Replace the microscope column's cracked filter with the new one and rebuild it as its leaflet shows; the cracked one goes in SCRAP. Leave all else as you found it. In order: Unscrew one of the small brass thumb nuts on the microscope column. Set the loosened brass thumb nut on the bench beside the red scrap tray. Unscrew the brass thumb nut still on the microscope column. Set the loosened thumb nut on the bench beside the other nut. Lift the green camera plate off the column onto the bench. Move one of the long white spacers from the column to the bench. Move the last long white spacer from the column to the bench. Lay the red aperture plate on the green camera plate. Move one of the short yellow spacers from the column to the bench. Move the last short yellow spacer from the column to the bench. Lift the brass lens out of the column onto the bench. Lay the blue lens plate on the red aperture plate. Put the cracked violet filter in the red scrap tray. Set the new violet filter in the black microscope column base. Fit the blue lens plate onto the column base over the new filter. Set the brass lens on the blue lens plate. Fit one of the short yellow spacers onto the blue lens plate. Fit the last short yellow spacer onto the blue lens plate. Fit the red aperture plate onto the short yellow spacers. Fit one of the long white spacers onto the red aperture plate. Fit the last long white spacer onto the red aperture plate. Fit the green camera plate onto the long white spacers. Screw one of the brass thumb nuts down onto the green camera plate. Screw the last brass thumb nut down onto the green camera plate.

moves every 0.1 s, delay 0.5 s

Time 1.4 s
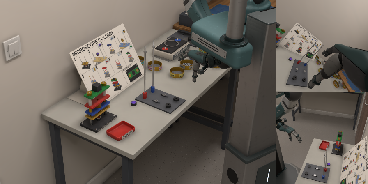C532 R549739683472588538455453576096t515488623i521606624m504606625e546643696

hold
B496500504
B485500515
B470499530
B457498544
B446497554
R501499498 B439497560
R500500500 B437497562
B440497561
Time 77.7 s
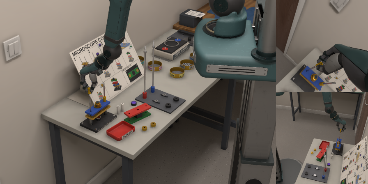C532 R443749667500600500414499550004t516536624i524555625m506556625e494611642

R526521548500511500500
R526524546500510500500
R524530543500509500500
R521536539500508500500
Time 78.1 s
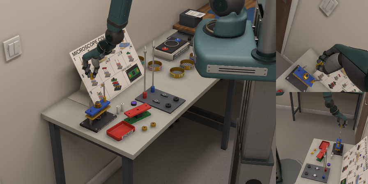C532 R448740677500600500418500557004t516536624i524555625m506556625e500606647

R517544531500506500500
R513549522501504500500
R508554512501502500500
R504556505
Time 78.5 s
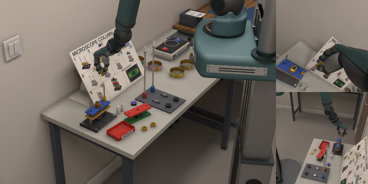C532 R458749696500600500427500569004t516536624i524555625m506556625e506616658

R501557501
R500555500
R500546499
R500533500
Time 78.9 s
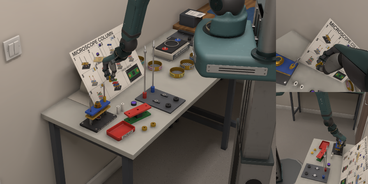C532 R464768707500600500433501574004t516536624i524555625m506556625e509637663

R500517500
hold
R499500500
hold
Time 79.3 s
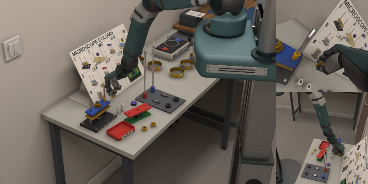C532 R465791708501600500433501574004t516536624i524555625m506556625e513661659

hold
R500501500
hold
hold
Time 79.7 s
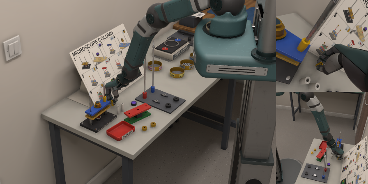C532 R465797708500600500433500574004t516536624i524555625m506556625e515667657

hold
R500502500
R500506500e500506500
R500509500e500509500
R500507500e499506501
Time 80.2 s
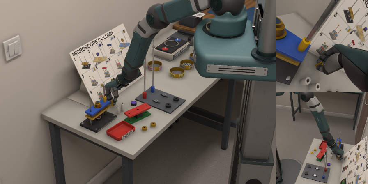C532 R465797708500600500433500574004t516536624i524555625m506556625e515668657

R500502500t499509497
hold
hold
hold
Rt500504499i499498499m500498499
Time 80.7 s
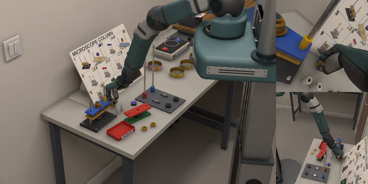C532 R465800708500600500433500574004t516536624i524555625m506556625e515670657

R500500499t500499500i500501500m500501500
Rt500498500i500503500m500502500
R500497500t500496500i500504500m500504500
R500489500t500490500i501512500m500511500
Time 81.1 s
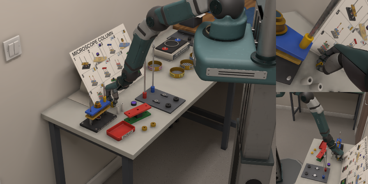C532 R465800708500600500433500574004t515536624i524555625m506556625e515670657

R500478500i500511500m500511500
R500465499t500495500i500507500m500507500
R499454497i499502500
R497448494500499500500
R496448489500498500500
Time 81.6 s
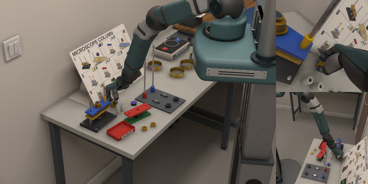C532 R465799708500600500433500574011t515533624i524559625m506559625e514667658

R494451483499497500500
R491454477499496499500
R488459471499494499500
R487465467499494500500
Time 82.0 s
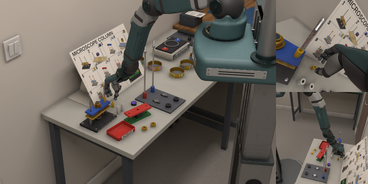C532 R465783707500600500433499574027t515526624i524568625m506568625e510647662

R488476469499494500500
R490486476500495500500
R494493486
hold
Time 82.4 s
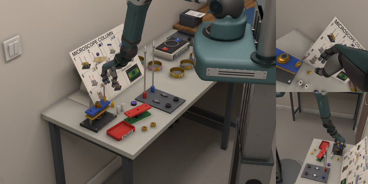C532 R461762698500600500429500570027t515526624i524568625m506568625e506626659

R499500498
hold
hold
hold
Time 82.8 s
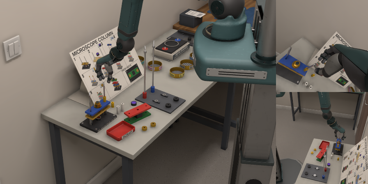C532 R458755688500600500424499565027t515526624i524568625m506568625e502618654

hold
R500505500e500505500
R500513500e500513500
R500521500e500521500
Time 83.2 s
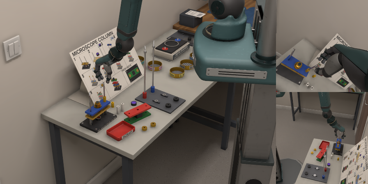C532 R457754688500600500424500565027t515526624i524568625m506568625e502618654

R500524500e500524500
R500523500e500523500
R500518500e500518500
R500510500
hold
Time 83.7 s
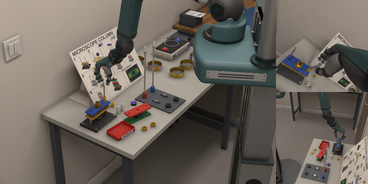C532 R457761688500600500424500565027t515526624i524568625m506568625e502623654

hold
hold
hold
R500511500
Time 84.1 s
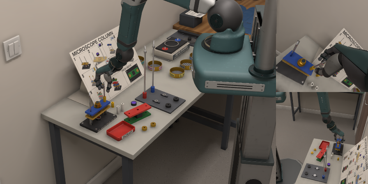C532 R457767688500600500424500565027t515526624i524568625m506568625e502630654

R500522499500500499500
R500528499
R500525500
R500516500500500500500
hold
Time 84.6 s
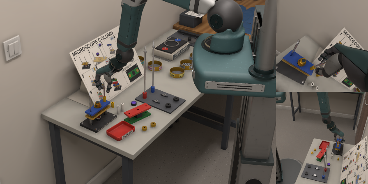C532 R457767688500600500424500565027t515526624i524568625m506568625e502632654

R500501500
hold
hold
hold
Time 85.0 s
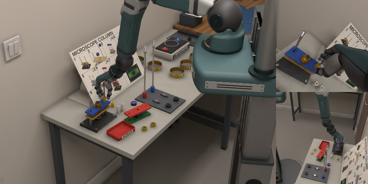C532 R457778688500600499424501565027t515526624i524568625m506568625e501641655

Rt500505500i500496500m500495500
hold
Ri500496500m500495500
Rt500504500i500495500m500495500
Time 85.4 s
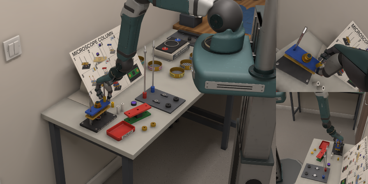C532 R457778688500600500424501565027t515526624i524568625m506568625e501641655

Rm500495500
Rt500504500i500495500m500495500
Rt500504500i500495500m500495500
Rt500504500i500495500m500495500
Rt500499500m501500500
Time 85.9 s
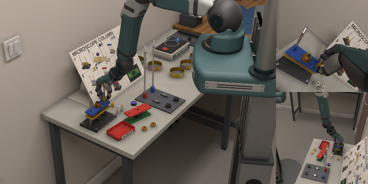C532 R457778688500600500424501565016t515531624i524563625m506562625e501641655

Rt500503499i499499499m500499499
Rt501508497i499497498m500497498
Rt501511496i499497498m499495497
R500494500t501506498i499498499m500497498
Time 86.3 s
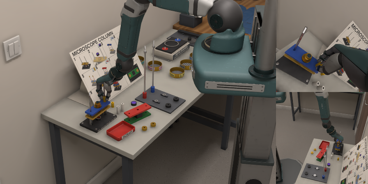C532 R457778688500600500424501565008t515535625i524558626m506556626e501641655

R500484500
R500469500i499497499
R500456500m500497499
R500447500
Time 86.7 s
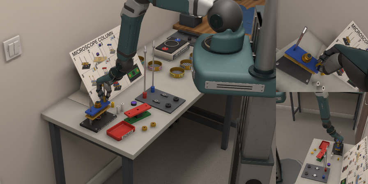C532 R457778688500600500424501565005t515536624i524557625m506556625e501641655

R500445500t500506499i499496499
R500447500t501507498i499495499m500496498
R501452500t501508498
R505467503500501500500
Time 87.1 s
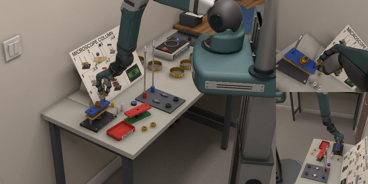C532 R457767688500600500424500565006t515536623i523558625m506556625e502630654

R512489508500503500500
R520511513500505499500t501506498i500497499m499497499
R526529517500506499500t500505499
R529539519500507500500
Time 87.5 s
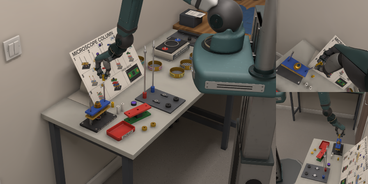C532 R458743688500600500424500565005t515536624i523557625m507556625e506611651

R531542519500507500500
R531543519500507500500t501506498
R530544518500507500500t501507498i499496499
R526546517500507500500t501508497i499496498m500496498
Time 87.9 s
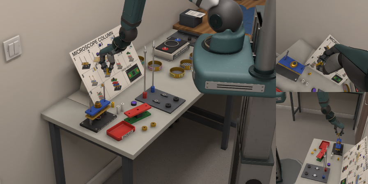C532 R466749693500600500429501570005t515536624i524557625m506556625e509612654

R522548514501505500500
R516551510501503500500t501509497i499495498m500495498
R509553505
R503548502500501500500
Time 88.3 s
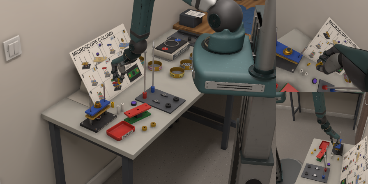C532 R477765699500600499436501576005t515536624i524557625m506556625e512627663

R501537500
R501523500
R501510500
R500502500t501505499i499496499m500497499
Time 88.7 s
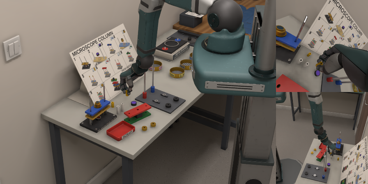C532 R484789703501600499440501580004t515537624i524557625m506556625e515647668

hold
hold
R500505500t501507498
R500509500
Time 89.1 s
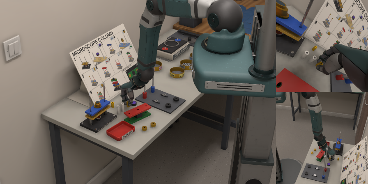C532 R484797704501600499440501580004t515537624i524557625m506556625e516658667

R500507500
hold
hold
hold
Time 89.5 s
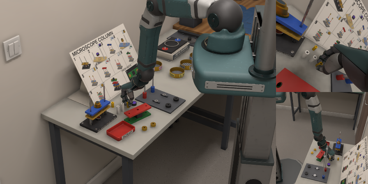C532 R484798703501600499440501580005t515536624i524556625m506556625e516659667

Rt500503499i499498499m500499499
R500499500t500499500i500499500m500499500
Rt500498500i500502500m500502500
R500496500t500496500i500504500m500504500
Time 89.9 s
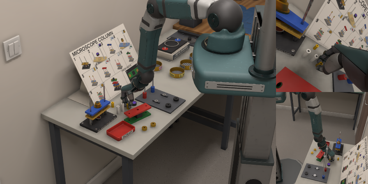C532 R484799704501600499440501580005t515536624i524557625m506556625e516661667

R500487499t500490500i501512500m500513500
R499474499t500486500i500516500m500517500
R497460495500499500500t500489500i500512500m500513500
R494450488500497500500i499506500
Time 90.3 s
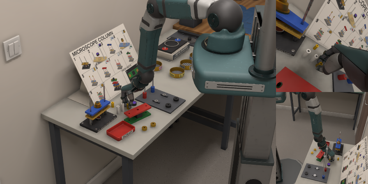C532 R484799704501600499440501580008t515534624i524558625m506557625e516661667

R489449478500495500500
R484454470500493500500
R479461462500491500500
R477467457500490500500
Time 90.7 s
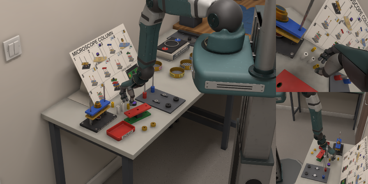C532 R483787702500600500439500579036t515521624i524573625m506573625e515651667

R475474453499489500500
R473478452499488500500
R469483460500489500500
R466488472500490500500
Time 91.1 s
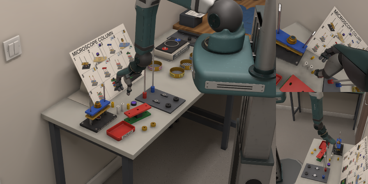C532 R477770692500600500432500574038t515520624i524573625m506574625e509631662

R462499494
R462511512
R469530517
R480543513500500500500
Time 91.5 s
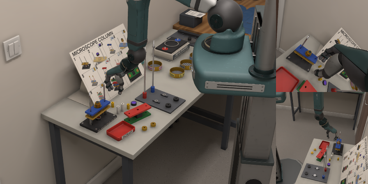C532 R467761674500600500422500562038t515520624i524573625m506574625e502621651

R491544506
R498534502
R501519500
R501507500
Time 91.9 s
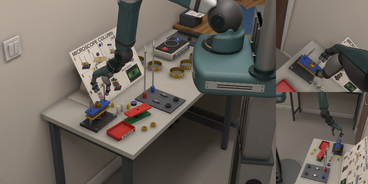C532 R451768676500600500418501558038t515520624i524573625m506574625e498628648

hold
hold
Rt501505500i500495500m500495500
hold
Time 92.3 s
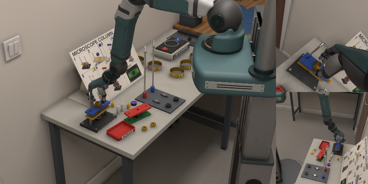C532 R450779677500600500418500558038t515520624i524573625m506574625e497642649

Rt500505500i500495500
Rt500504500i500495500m500495500
Rt500504500i500495500m500495500
Rt500504500i500495500m500495500
Rt500504500i500497500m500495500
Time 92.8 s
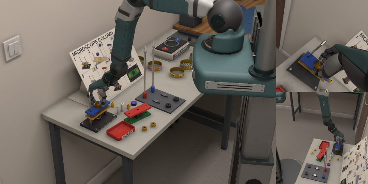C532 R450779677500600500418500558030t515524624i524569625m506570625e497642649

Rt500499500i500501500m500495500
Rt500503499i500498499m500499499
Rt500507498i499496499m500498498
R500498500t500506498m500499498
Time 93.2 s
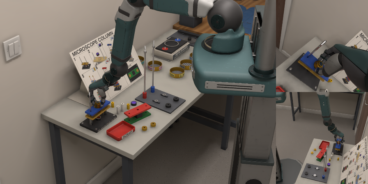C532 R450779677500600500418500558022t515528624i524565626m506565625e497642649

R500488500t500506499m500498499
R498476502m500497499
R489464507t501506499
R480460514t501507498i500496499
R473469522t501509498i500495499m500496499
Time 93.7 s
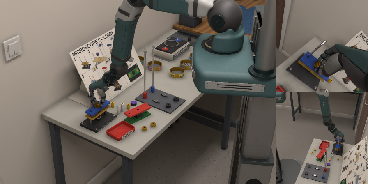C532 R450779677500600500418500558020t515529624i524564625m506564625e497642649

R474483528500501500500
R494491531500504500500t501509498
R517492533500507500500t501510497i499494498m500495498
R536494535500510501500
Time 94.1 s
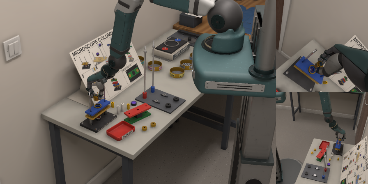C532 R445764681500600500418500558020t515529624i524564625m506564625e497631648

R544498536500511501500
R547506535500511500500
R545515534500510499500
R540528531500509500500
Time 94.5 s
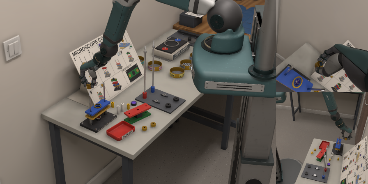C532 R443761692500600500422500562019t515529624i524563626m506564625e500630652

R535538527501508500500
R527548520501506500500
R519553515500504500500
R512555509500503500500
